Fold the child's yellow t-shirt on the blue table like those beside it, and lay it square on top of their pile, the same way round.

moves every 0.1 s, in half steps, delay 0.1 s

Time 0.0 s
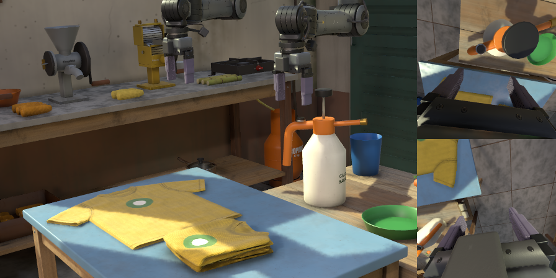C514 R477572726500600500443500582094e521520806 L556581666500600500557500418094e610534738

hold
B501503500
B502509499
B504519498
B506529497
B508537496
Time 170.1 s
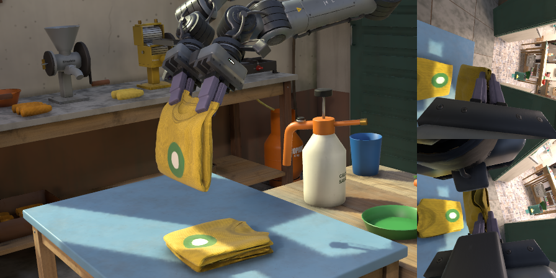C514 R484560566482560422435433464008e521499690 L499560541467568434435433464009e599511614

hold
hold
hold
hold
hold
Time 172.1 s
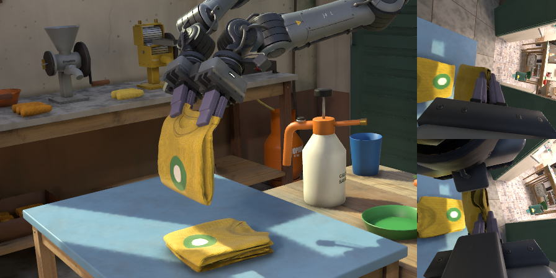C514 R484568567482560422435433464008e521505689 L499568541467568434435433464009e598518615

R500538498e500538500 L500536500e500538500
R500540500e500540500 L500540500e500540500
R500536500e498540502 L502538500e500540500
R498536500e498538502 L500536500e500538498
R498538500e500538500 L500538498e500538498
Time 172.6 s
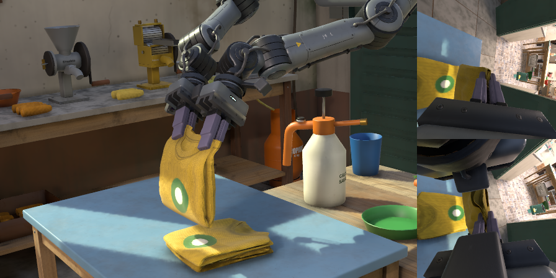C514 R485579567482560422435433464008e522516689 L499579542467568434435433464009e598529615

R500534498e496538502 L500534498e502538498
R502522500e488536509 L500522500e504538496
R500506500
L498498500
hold
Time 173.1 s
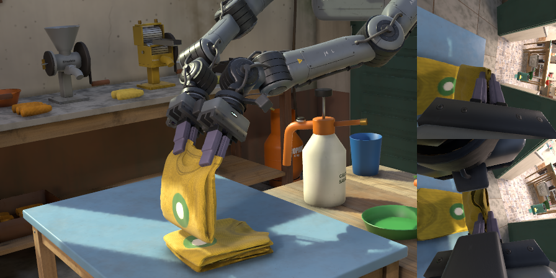C514 R485586567482560422435433464008e520525690 L499586542467568434435433464009e599538614

hold
hold
hold
hold
hold
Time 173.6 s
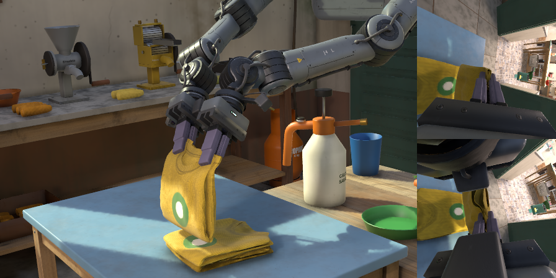C514 R485586566482560422435433464008e520525690 L498586541467568434435433464009e599538614

hold
hold
Re490510505 L500498500e502512498
R500498500e484518509 Le506522494
Re481524511 Le506528492
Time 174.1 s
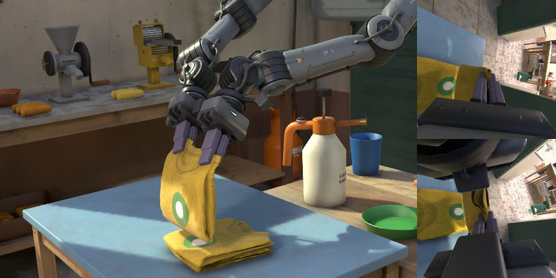C514 R485586566482560422435433464008e520525691 L498586541467567434435433464009e599538614

Re481524511 Le506530492
Re481528511 Le506534492
Re483528509 Le504534492
Re484528507 Le504534492
Re486526507 Le502532494
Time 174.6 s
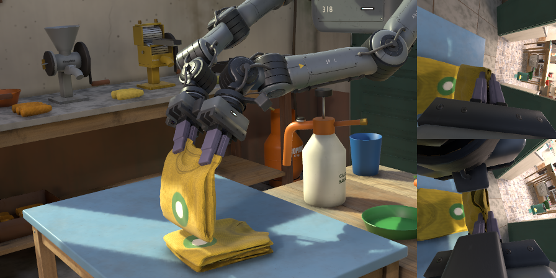C514 R485586567482560422435433464008e515532694 L499586541467568434435433464009e600547612

R500500498e488522505 Le502528494
Re492518502 L500500500e500522496
Re494514502 L500502498e500516498
R500502500 Le500510498
hold
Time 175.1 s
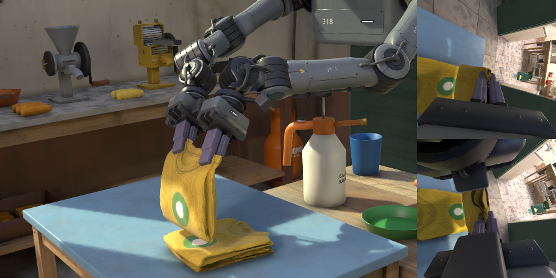C514 R484586566482560422435433464008e512538695 L499586541467568434435433464009e601554611

L500500500
hold
hold
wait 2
R498502498498500504500 L498504498498500504500
R498506496496500506500 L496506496498498506500
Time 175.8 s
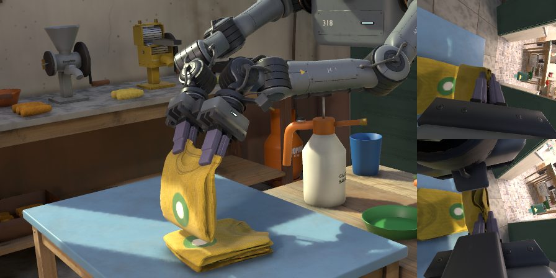C514 R484586566482560422435433464008e512538695 L498586541467567434435433464009e601554611

R496508494494500508500 L494508494496498508500
R492508492495500510500 L492508494495500510500
R490510493495500510500 L492510492495500510500
R492512492493500510500 L492510492493500510500
R490512493493500510500 L490512493493500510500
